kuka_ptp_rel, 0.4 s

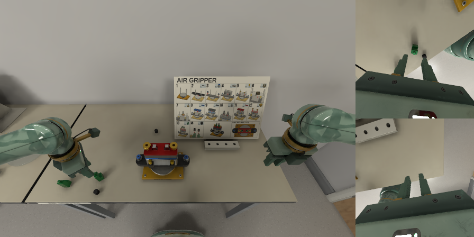R joints 89 75 -102 130 104 -92 83, 338 -321 142, 0 0 -100, 1 -100 0, 23. L joints 47 73 -63 128 98 -100 -150, 330 318 104, 0 0 -100, -81 -58 0, 37. Torso joints 378. Base. Head 0 48. Camera 131 0 593, 67 0 -74, 0 -100 0

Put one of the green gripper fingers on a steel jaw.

L: PTP_REL {A1 -1.11, A2 -0.24, A3 -0.38, A4 -0.87, A5 -1.57, A6 1.50, A7 -1.28}
